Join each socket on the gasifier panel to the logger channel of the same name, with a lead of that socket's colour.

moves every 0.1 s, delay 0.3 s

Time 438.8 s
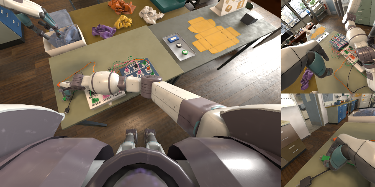C568 R359669312456577453428502569009t523536653i525575655m509554583e516618310 L386586366499600500404499473019t521469653i522414655m509445593e335559259 E500569

R497448502512488491500t502513497i502488497m500502499e483452529
R499447502512488492500t502515496i502487496e484452526
R507450504512488492500t502516496i502485495e492455524
R516456506512488492500i502484495e501459523
R528470508513488493500t502516496e512466523
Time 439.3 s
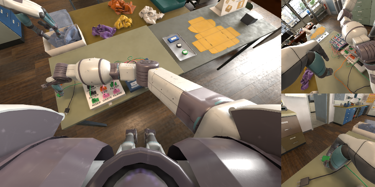C568 R358653314473588461418500557009t522535653i524575655m509555579e509600322 L386586366499600500404499473019t521469653i522414655m509445593e335559259 E500569

R537483510513488494500e523473522
R541491511513488495500e528479521
R542494510513487495500e530480519
R543498509513487495500e532485516
R543497509513488496500e535500510
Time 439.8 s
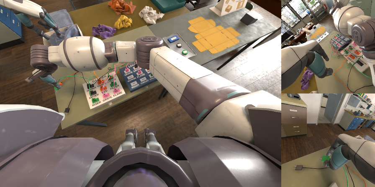C568 R369631318493598482407500536010t522536653i524575655m509556579e512580335 L387586366500600500404500473019t521469653i522414655m509445593e335559259 E500569

R544498508513488497500e537503508
R545499507513488498500
R546498508514488498500e541498507
R546499508514488499500e544507503
R546500507514488500500e547503503
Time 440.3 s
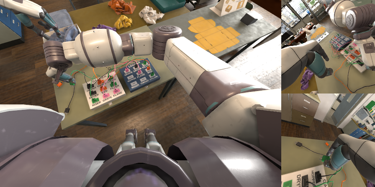C568 R392628324500600508401499514010t522536653i524576655m509556579e530575342 L387586366500600500404500473019t521469653i522414655m509445593e335559259 E500569

R547500508514488500500
R548500507514488500500
R548501507513488501500
R549501508513489502500t503514497i502487496
R550502508513489503500t503516496i502485495e561490492
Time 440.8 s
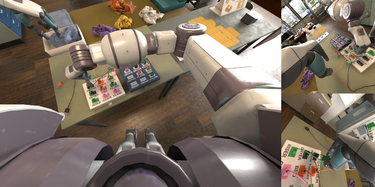C568 R414627329496595532400498493010t522536653i524576655m509556579e555574345 L387586366500600500404500473019t521469653i522414655m509445593e335559259 E500569

R550502507513488504500t503514497i502487496
R549502507513488505500t502516496i502485495
R545503506513488505500t502514496i502487496
R538503505512488505500t502516496i502485495
R527502503510490505500t502514496i502487496
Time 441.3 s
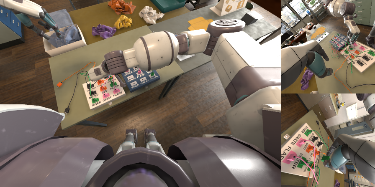C568 R443627335480581555405499469010t523536653i524576655m509556579e588570342 L387586366500600500404500473019t521469653i522414655m509445593e335559259 E500569

R516502502507493504500t502515496i502485495
R507502501504496502500t502511497i502490497
R503501501t502508498i501493498
hold
Ri501492498
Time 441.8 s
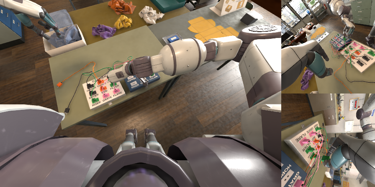C568 R460627338461565565413498450010t523536653i524576655m509556579e613569331 L386586366500600500404500473019t521469653i522414655m509445593e335559259 E500569

hold
hold
R508500499
R518501497
R531501495
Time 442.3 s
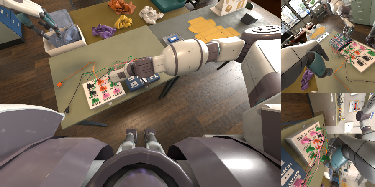C568 R461628338460564565414499449010t524536653i524577655m509556579e615568331 L387586366499600500404499473019t521469653i522414655m509445593e335559259 E500569

R541502492
R546504491
R545508491e540487469
R534522494i501490497
R520535498t501510498i502488497
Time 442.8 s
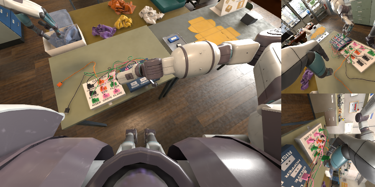C568 R471628337461564565414499449010t524536653i524577655m509556579e627566323 L387586366500600500404500473019t521469653i522414655m509445593e335559259 E500569

R509539500t500509498i501490497
R503535501t500507499i501492498
R500525500
R500514499t501508498
R500506499t501510497i501491497
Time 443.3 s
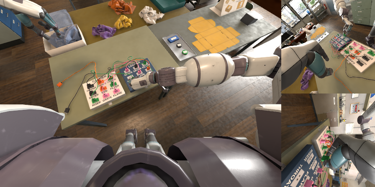C568 R489641334460564566414499449010t523536653i524576655m509556579e640569310 L387586366500600500404500473019t521469653i522414655m509445593e335559259 E500569

R500503500t501508498i501492498
hold
hold
hold
hold
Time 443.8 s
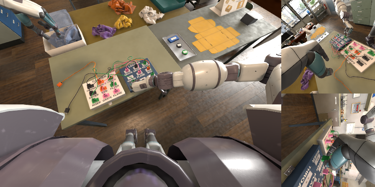C568 R489649334461564566414499449010t523535653i524576655m509556579e639574308 L386586366499600500404499473019t521469653i522414655m509445593e335559259 E500569

R500500500
R499502501501501501500t501509498i501491497
R499504503502501502500
R500505503503502502500t501510498i501490497
R501504503503502502500t501509498i501491498
R501505501502501502500t501510498
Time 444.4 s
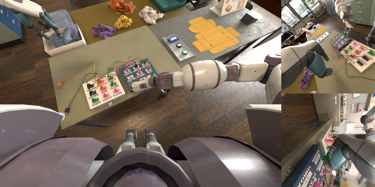C568 R489649334461564566413499450010t523535653i524576655m509556579e639575308 L387586366499600500404499473019t521469653i522414655m509445593e335559259 E500569

R500504501t501509498
R500504501
R500504500
hold
hold
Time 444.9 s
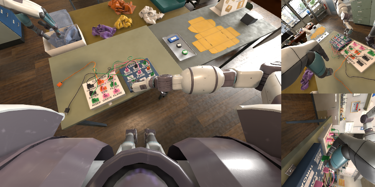C568 R489652335460560569413498452010t523536653i523576655m509556579e640582303 L386586366499600500404499473019t521469653i522414655m509445593e335559259 E500569

hold
R500502501
R500503501
Ri502489497
Rt502511497i502487496
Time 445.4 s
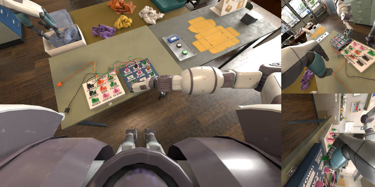C568 R489653335460560569412498452010t523536653i523576655m509556579e640582302 L387586366499600500404499473019t521469653i522414655m509445593e335559259 E500569

Rt502513497i502486495
Rt502514497i502484495
Rt503516496i503483494
Rt503518495i503481494
R500501500500501500500
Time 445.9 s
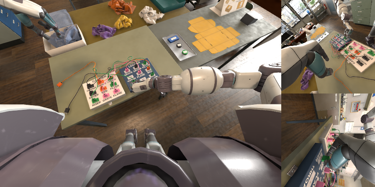C568 R489653335460560569412498452010t523536653i524576655m509556579e640583302 L387586366499600500404499473019t521469653i522414655m509445593e335559259 E500569

R499502500500502500500
R499503501500504501500
hold
hold
hold
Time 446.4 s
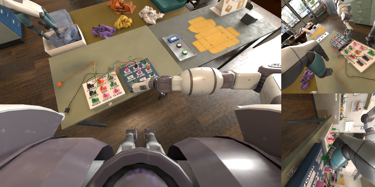C568 R489653335461560570412498453009t523536653i524576655m509556579e640584301 L387586366499600500404499473019t521469653i522414655m509445593e335559259 E500569

hold
R500504501499501500500
R500507501499501501500
R500507501499501501500
R501507502499501501500
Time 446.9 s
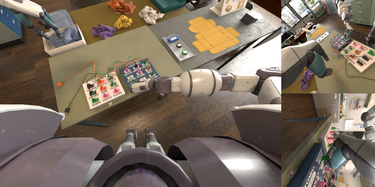C568 R489654335462560571411497455009t522536653i524576655m509556579e640586300 L387586366499600500404499473019t521469653i522414655m509445593e335559259 E500569

R501508502499501502500
R500509502
R500509503499501500500
R500507503499501500500t507517496
hold
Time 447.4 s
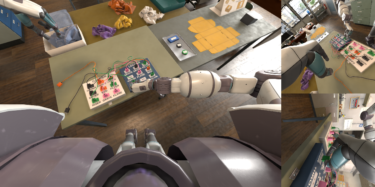C568 R489655336462560571410494457009t520537653i524576655m509556579e640589298 L386586366499600500404499473019t521469653i522414655m509445593e335559259 E500569

hold
R500505503
hold
hold
R500504502t504509498i502491497
R500502501500500500500t499500500i500499500
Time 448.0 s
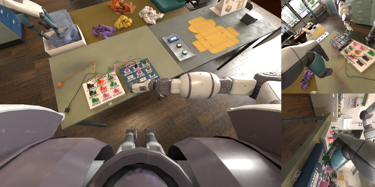C568 R489656336462560570410493457009t521537653i524576655m509556579e640590297 L386586366499600500404499473019t521469653i522414655m509445593e335559259 E500569

R500501501t500499500i500501500
R500498500
R499489501497501499500t501499500
R498479501493502497500i500501500
R497466501490503495500t500496500i499504500m500500501
R493458499488504494500t500494500i499508499m500501504
R479461495487504494500t500496500m500498508e476467543
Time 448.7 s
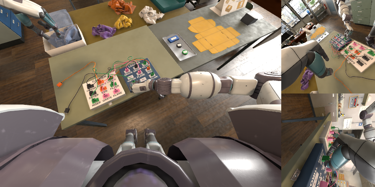C568 R489654335463561570409493458012t521535653i523578655m509556579e640588297 L386586366499600500404499473019t521469653i522414655m509445593e335559259 E500569

R464471490487504494500t501499500m500496507e460482547
R455484487488504494500i500501500m500499507e448497547
R450494486488504495500m499500506e442505542
R449498486488504496500m499501504e439509537
R449497486488504496500m500500503e438507532
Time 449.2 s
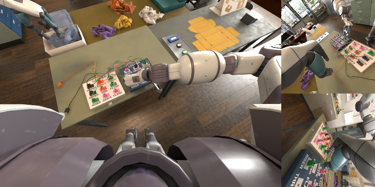C568 R481636333474578557406494466020t521530653i523586654m509554586e630573318 L386586366499600500404499473019t521469653i522414655m509445593e335559259 E500569

R450499485488504496500e438507527
R449498486488504496500
R449499486488504496500
R449499487488504497500
R450499487488504498500
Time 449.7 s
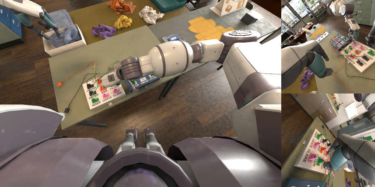C568 R456635325484590541404495474019t521530653i523586655m509554592e597576337 L387586366499600500404499473019t521469653i522414655m509445593e335559259 E500569

R451499486488504498500e446505505
R450499486488504498500
R450499487488504498500
R450501486488504498500
R450500487488504498500
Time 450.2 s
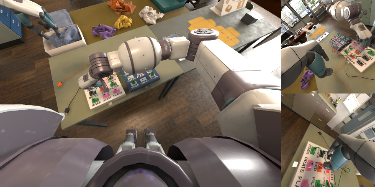C568 R426635315494598518401497483019t521530653i523586655m509554593e565579343 L387586366499600500404499473019t521469653i522414655m509445593e335559259 E500569

R450500487488504499500e452507491
R450501487488504499500
R450501487488504499500
R451504487488504500500
R454513488488504500500
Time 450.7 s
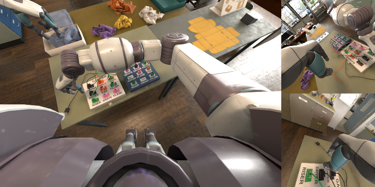C568 R399635307500600494400499491019t521530653i523586655m509554593e536583340 L387586366499600500404499473019t521469653i522414655m509445593e335559259 E500569

R458522490488504500500
R468535493488505501500e474524476
R478544497488505501500
R489545500488504501500
R495539501489504501500
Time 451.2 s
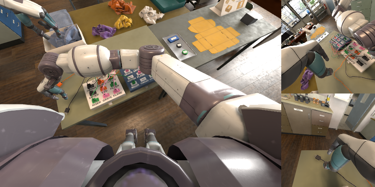C568 R374639299502596470400501498019t521530653i523586655m509554593e512590329 L387586366499600500404499473019t521469653i522414655m509445593e335559259 E500569

R499529503491504501500
R500518502493503501500
R500509501496502500500
R500504500
R500501500
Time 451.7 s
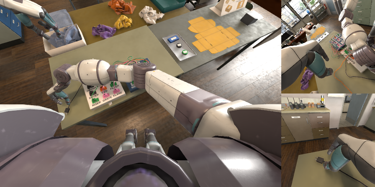C568 R367659297499587450400501505019t521530653i523586655m509554593e506604317 L387586366499600500404499473019t521469653i522414655m509445593e335559259 E500569

hold
hold
hold
R499507491496502501500
R498515482491503501500
R499518483491504501500
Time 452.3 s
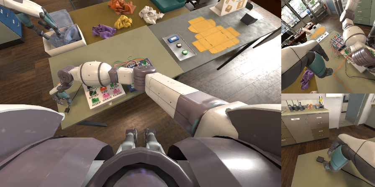C568 R367662297498585447400501507019t521530653i523586655m509554593e506606315 L387586366499600500404499473019t521469653i522414655m509445593e335559259 E500569

R499515490493504501500e502512490
R500510496495502500500
R500505498
hold
hold
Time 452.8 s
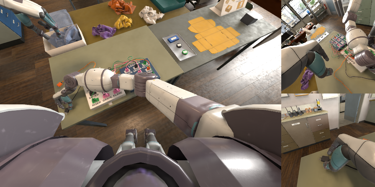C568 R366668291494578438401501512019t521530653i523586655m509554593e507613310 L387586366499600500404499473019t521469653i522414655m509445593e335559259 E500569

hold
Rt499502500
R500502500t499505500i500496500
hold
R500503500t499505500i500496500
Rt499505500i500496500
Ri500496500
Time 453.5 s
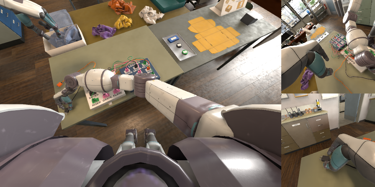C568 R366669290493577436401502512018t522531653i523585655m509554593e507613309 L386586366499600500404499473019t521469653i522414655m509445593e335559259 E500569

Rt499506499i501496500
Rt499506499i501495500
Rt499504499i500497499
Rt499509498i501492498m500500497
Rt500514496i502487496m500499496
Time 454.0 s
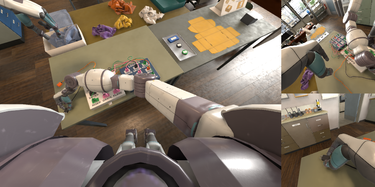C568 R366669290493576436401502512010t523536654i523580655m509554593e506613309 L386586366499600500404499473019t521469653i522414655m509445593e335559259 E500569

Rt500516496i502486496m500499496
Ri502486496m500500496
Rm500500496
Rm500500496
Rm500500496
